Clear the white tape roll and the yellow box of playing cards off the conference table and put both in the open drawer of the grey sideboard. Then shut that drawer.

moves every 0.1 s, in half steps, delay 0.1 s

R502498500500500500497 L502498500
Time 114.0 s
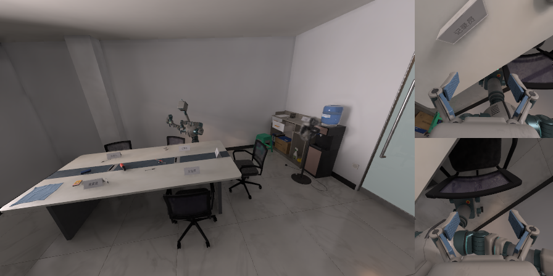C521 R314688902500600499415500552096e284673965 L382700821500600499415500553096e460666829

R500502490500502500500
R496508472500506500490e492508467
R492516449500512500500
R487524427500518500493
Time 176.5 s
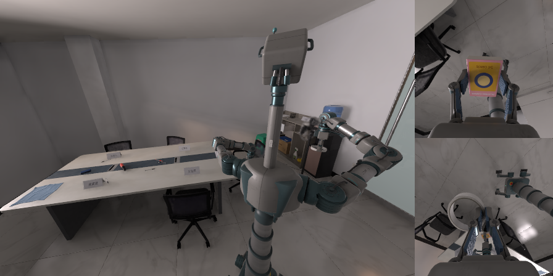C521 R689617462500600500439500420006e697594389 L595695532500600500592500462059e516620517

B521479506
B517482505
B515486504
B511489503
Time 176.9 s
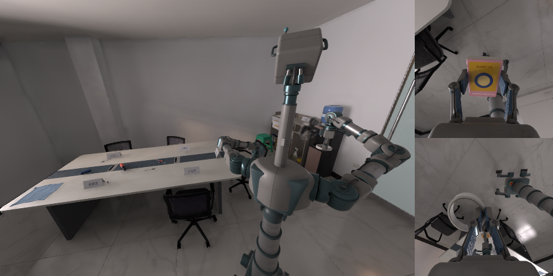C521 R701617466500600500441500419006e712594393 L606695534500600501593500463059e528620518

B508492502
B504495501
B502498501
B502499501
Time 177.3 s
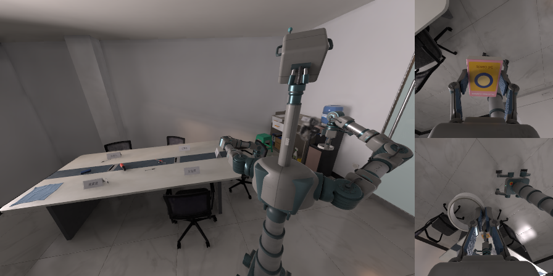C521 R703617467500600500441500419006e715594394 L608695535500600500593500464059e531620518

B505497502
B508495504
B510492505
B513490506
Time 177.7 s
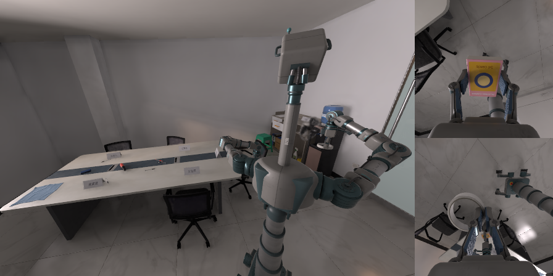C521 R704616469500600500442500419006e717594396 L609695537500600500593500464059e532620518

B517488508
B520487509
B522485510
B525483512
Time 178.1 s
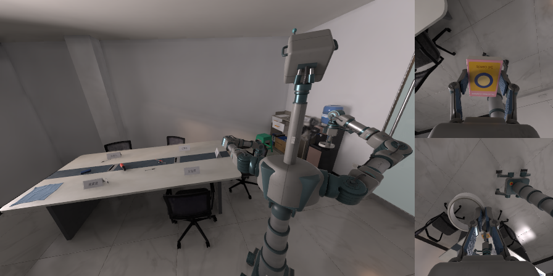C521 R712617474500600500444500417006e725594401 L615695540500600501594500466059e538620520

B528481513
B531480514
B533478515
B536476517
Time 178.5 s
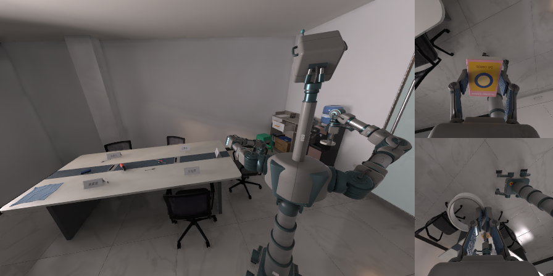C521 R722617484500600500447500415006e738594412 L622695546500600501596500470059e546620523

B538474518
B541473519
B543471519
B545470520
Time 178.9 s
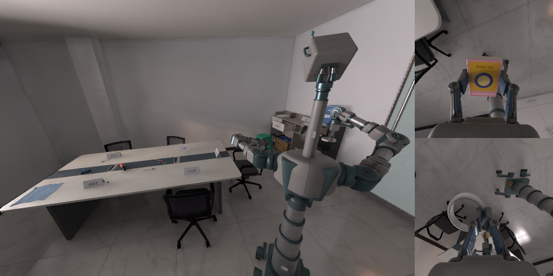C521 R736616499500600500452500412006e755594426 L633695554500600501597500476059e558620527

B547469522
B549467523
B551466524
B553465524
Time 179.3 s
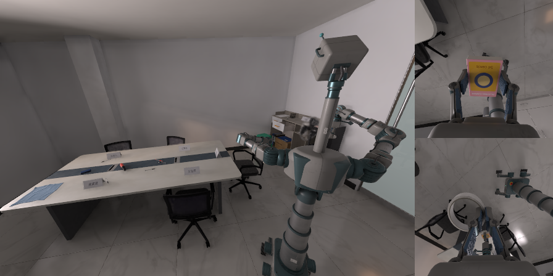C521 R754617519500600500459500409006e781594451 L647695567500600501599500483059e576620535

B555464525
B556462526
B557462526
B559461527
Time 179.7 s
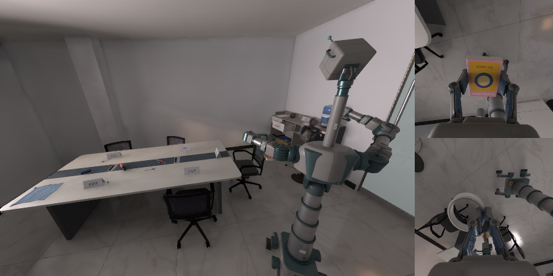C521 R769617539500600500465500406006e797594469 L659695580500600500599500490059e588620542

B561460528
B562460528
B562459528
B563458529
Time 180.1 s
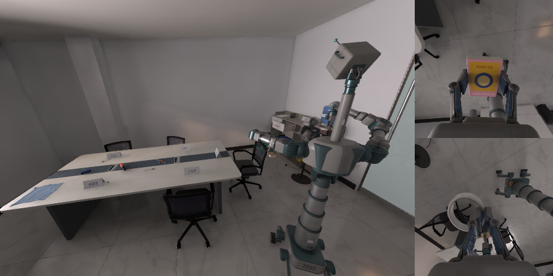C521 R787617568500600500473500404006e824594505 L674695599500600500600500499059e608620555

B564458530
B564458529
B564458529
B565458530
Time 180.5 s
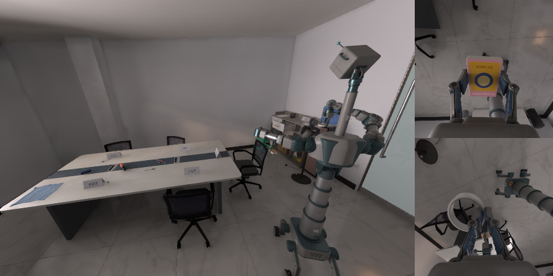C521 R800617594500600500481500402006e839594529 L685695615500600501600500507059e621620565

B565457530
B565457530
B564458529
B564458529
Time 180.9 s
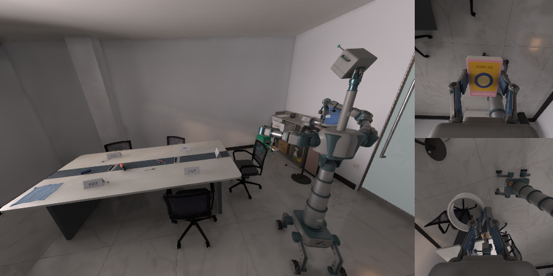C521 R813617624500600500490500400006e857594564 L696695635500600500599500516059e637620579

B564458530
B563458529
B563459528
B562460528
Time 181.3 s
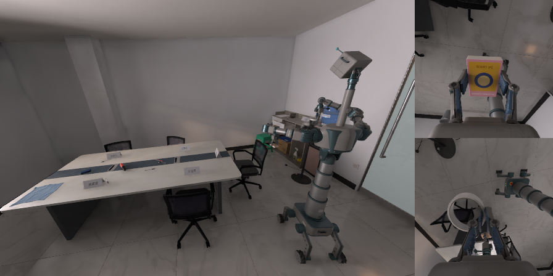C521 R822617655500600500499500400006e872594598 L705695656500600501597500524059e651620595

B561460528
B559460528
B558462527
B557463526
